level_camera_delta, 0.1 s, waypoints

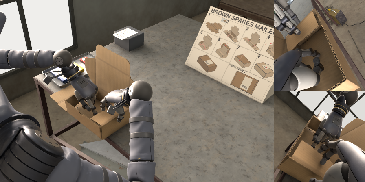R -71 766 851, -4 99 14, -68 -13 72, 50, tips 15 22 124, 26 99 124, 6 74 126, -10 40 66, -21 39 60. L -189 832 966, 8 99 7, -79 2 62, 0, tips 32 -78 95, 30 -112 121, 6 -40 64, -10 -37 59, -22 -38 54. Base. Camera 1565, 1 61 79, 100 -1 0

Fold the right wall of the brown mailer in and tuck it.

R502495500502500501485t500500500i498474502m500498500r500500500l500500500 L499506499503500503500i500502501m500501501r500500500l500501500
